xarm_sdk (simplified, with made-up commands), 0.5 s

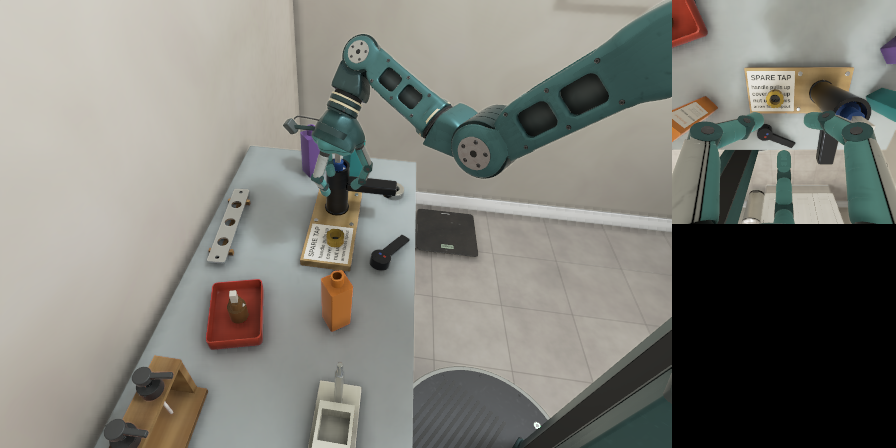R 529 63 185, 0 0 -100, 11 -99 0, 55, tips 0 -36 153, 31 18 153, -31 18 152. Base. Camera 90 520 713, 48 -50 -72, -71 -70 1
arm.set_servo_cartesian([529.0, 63.5, 185.0, -179.9, 0.0, 6.2])
arm.set_gripper_position(318)
arm.move_thumb(0.0, -35.9, 152.6)
arm.move_index(30.9, 17.8, 152.8)
arm.move_middle(-31.5, 18.2, 152.5)
base.move(0.0, 0.0, 0.0)

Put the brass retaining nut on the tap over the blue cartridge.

arm.set_servo_cartesian([513.3, 79.4, 89.0, -179.9, 0.0, 3.7])
arm.set_gripper_position(316)
arm.move_thumb(0.0, -35.8, 152.5)
arm.move_index(30.6, 18.0, 152.8)
arm.move_middle(-31.3, 17.7, 152.4)
